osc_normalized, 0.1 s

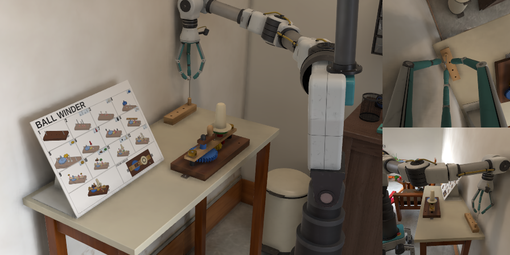R 572 -614 158, 0 0 -100, -35 94 0, 29, tips 0 -21 199, 18 10 199, -18 10 199. Base. Camera 63 1324 869, 23 -88 -43, -97 -25 1

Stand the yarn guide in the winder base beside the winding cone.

[0.000, -0.001, -0.083, 0.000, 0.000, 0.000, 0.66, 0.000, 0.000, 0.000, 0.000, 0.000, 0.000, 0.000, 0.000, 0.000, 0.000, 0.000, 0.000]
